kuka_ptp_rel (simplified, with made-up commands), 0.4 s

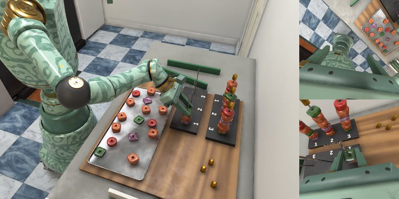R joints 60 59 -70 97 48 -78 -78, 587 -423 919, 61 -35 -71, -50 -87 -1, 35. L joints 132 1 -87 88 164 -115 127, 342 -67 1237, 0 0 -100, 0 -100 0, 110. Torso joints 347. Base. Camera 340 -984 1539, 12 71 -69, 98 -17 0

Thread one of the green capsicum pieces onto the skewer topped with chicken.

R: PTP_REL {A1 -0.99, A2 -0.71, A3 -0.43, A4 -1.26, A5 -1.73, A6 1.47, A7 0.33}
R: GRIP(33.2)
